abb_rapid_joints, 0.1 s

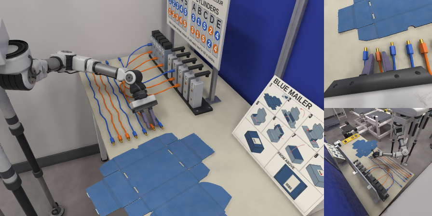R joints -67 69 97 113 85 54 40, 705 -101 17, 14 -69 -71, -98 -20 0, 22. Torso joints 649. Base. Camera 447 -968 847, 26 73 -63, 94 -33 0
MoveAbsJ [-66.7,69.5,97.3,112.8,84.9,54.5,39.8], vmax, fine, tool0;
g_MoveTo 22.4;
Set_torso [649.4];
Set_base [0.0,0.0,0.0];

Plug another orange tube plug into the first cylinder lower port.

g_MoveTo 0.4;
